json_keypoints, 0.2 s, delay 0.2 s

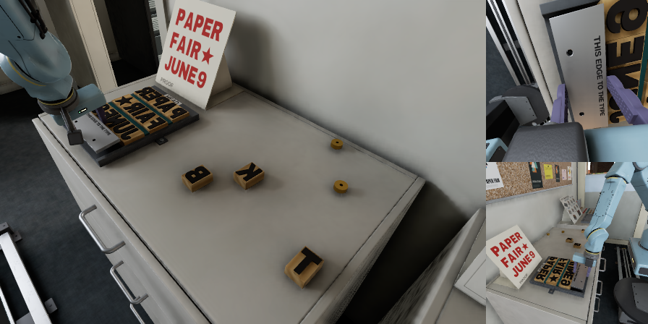R 423 362 37, 12 25 -96, 99 -1 12, 54. Base. Camera 305 -266 434, 53 52 -67, 71 -70 2
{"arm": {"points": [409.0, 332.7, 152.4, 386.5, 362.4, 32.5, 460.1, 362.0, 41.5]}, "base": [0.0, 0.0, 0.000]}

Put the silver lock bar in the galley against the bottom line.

{"arm": {"points": [399.5, 333.3, 148.7, 389.9, 362.9, 28.5, 453.2, 362.6, 40.6]}, "base": [0.0, 0.2, 0.000]}
